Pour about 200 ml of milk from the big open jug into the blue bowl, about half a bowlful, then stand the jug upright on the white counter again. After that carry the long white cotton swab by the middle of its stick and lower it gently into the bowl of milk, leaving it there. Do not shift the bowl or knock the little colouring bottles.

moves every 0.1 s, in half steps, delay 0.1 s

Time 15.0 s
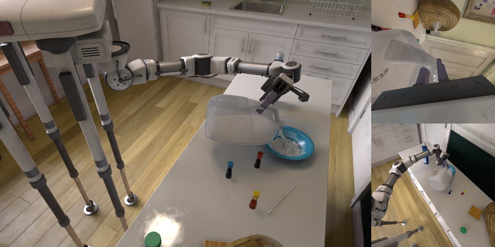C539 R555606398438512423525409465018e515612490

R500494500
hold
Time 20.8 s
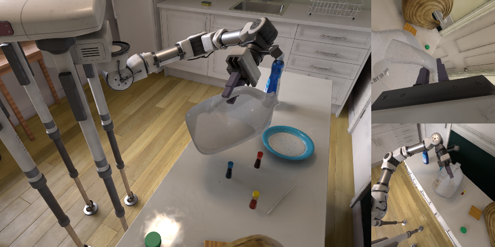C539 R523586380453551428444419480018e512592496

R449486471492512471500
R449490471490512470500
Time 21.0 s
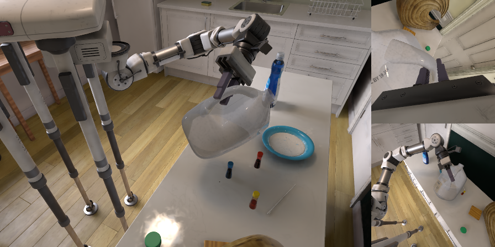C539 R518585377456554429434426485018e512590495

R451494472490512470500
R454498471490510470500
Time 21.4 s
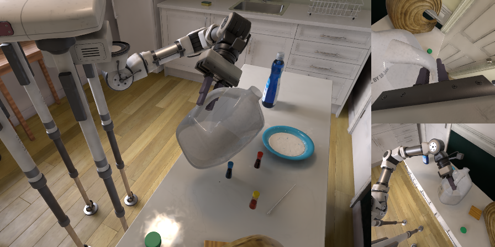C539 R506585369464559427416445497018e512586493

R454512469489512468500
R456518469489512470500
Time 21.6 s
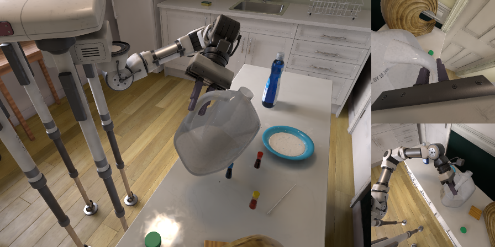C539 R503586366467560427412453502018e512586492

R456526469489512470500
R457536468487510469500
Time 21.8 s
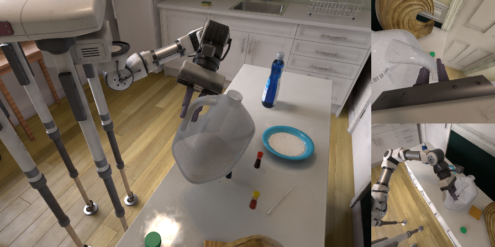C539 R498589362470560426407464508018e513585491

R458550466487510469500
R461566467489510470500
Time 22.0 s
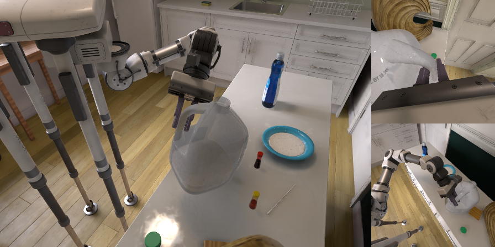C539 R493594358474559423404475513018e513585489

R468576472493508475500
R480578481494504483500
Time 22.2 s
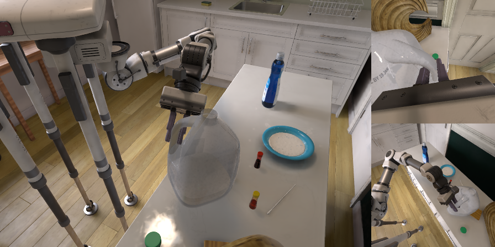C539 R489602354477558422403485518018e514586488

R489566489496502490500
R496550494
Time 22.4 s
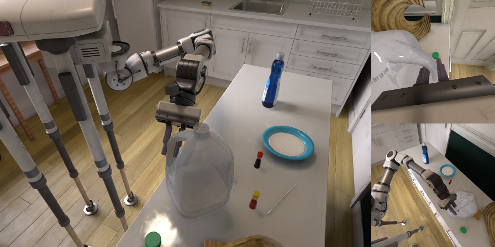C539 R487611352478558421402489519018e514586487

R499534497
R500522500
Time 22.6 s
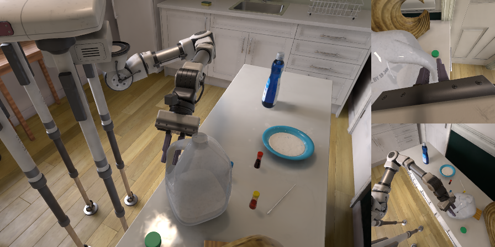C539 R486616351478558422403489520018e515588486

R503510503
R503504503
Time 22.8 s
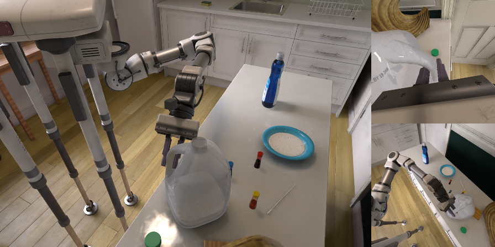C539 R486618351478558422403489520018e515589486

R503502503499500493500
R502500501
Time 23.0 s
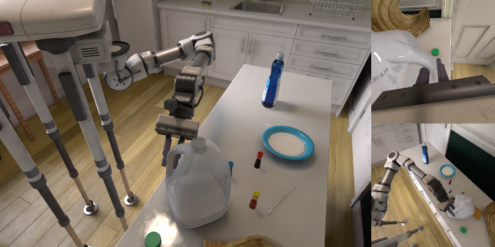C539 R486618351479558422402491520018e515589486

hold
hold
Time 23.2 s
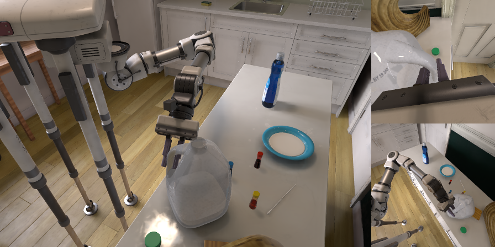C539 R486619351479559422402492520018e515588486

R500500500497500497516
hold
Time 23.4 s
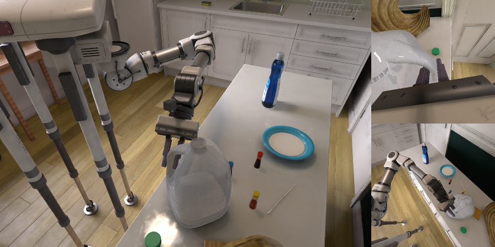C539 R486619351479559422402492520018e515588486

hold
hold
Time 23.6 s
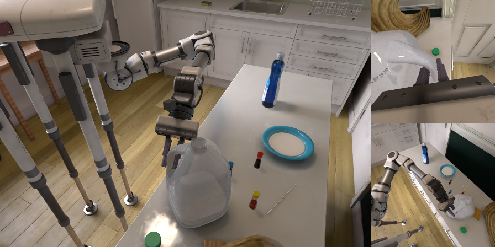C539 R486619351479558422402492520018e515588486

hold
hold
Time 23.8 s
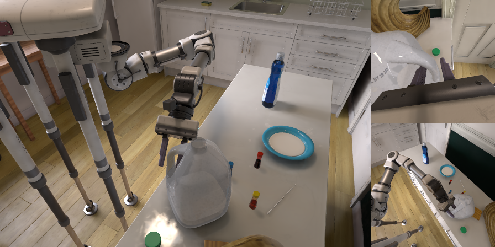C539 R486619351480558421402493520034e515588486

hold
hold
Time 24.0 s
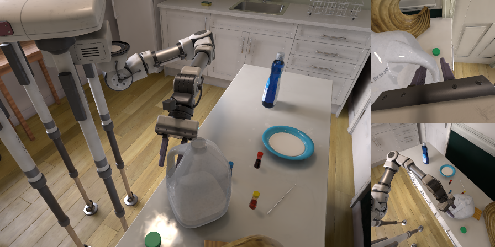C539 R486619351480558421402493520034e515588486

hold
hold
